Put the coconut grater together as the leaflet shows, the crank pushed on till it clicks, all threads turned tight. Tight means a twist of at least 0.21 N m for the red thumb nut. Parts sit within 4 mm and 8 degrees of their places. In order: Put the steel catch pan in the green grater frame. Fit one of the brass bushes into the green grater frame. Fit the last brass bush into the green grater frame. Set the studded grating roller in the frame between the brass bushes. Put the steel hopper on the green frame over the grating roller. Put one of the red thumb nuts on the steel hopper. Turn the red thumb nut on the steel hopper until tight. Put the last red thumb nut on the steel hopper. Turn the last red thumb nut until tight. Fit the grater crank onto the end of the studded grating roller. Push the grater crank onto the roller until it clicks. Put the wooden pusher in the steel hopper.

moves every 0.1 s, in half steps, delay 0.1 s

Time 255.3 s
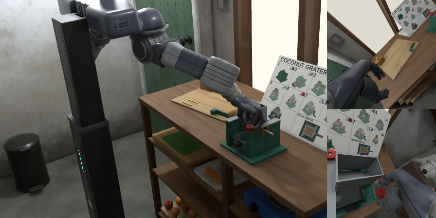C524 R564682590499600501595501470019t510527624i523560624m506563625r490541557l479540552e532606524 L467641724500600500404500471033t515477624i523429626m507429626r490459566l479461560e393648704

R500498496498542500500t511532488r500501499l500501499
R497498494500542500500t513532488i498491496r500501499e517530528
R497498494500540500500
R498498496500538500500t516531489r500501499l500501500
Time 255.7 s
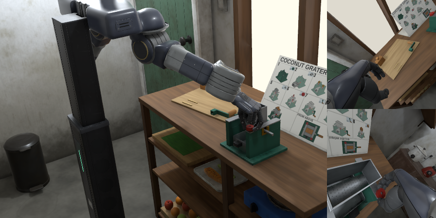C524 R565682590500600501582501443018t507528623i523559624m506564625r490542556l478541551e536614530 L467641724500600500404500471033t515477624i523429626m507429626r490459566l479461560e393648703

R498496496498524500500
R498496496498510500500
R498498496500504500500t518530489
hold
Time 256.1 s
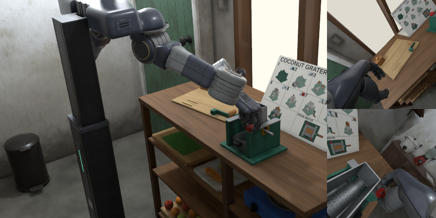C524 R565682590500600500574500432018t507528623i523559624m506564625r490543556l478542551e537616532 L467641724500600500404500471033t515477624i523429626m507429626r490459566l479461560e393648703

Rt515523493i498494498m500486494
Rt504508498i499498499m500495498
Rt498500500i500501500m500501500
Rt499498500i500502500m499502500
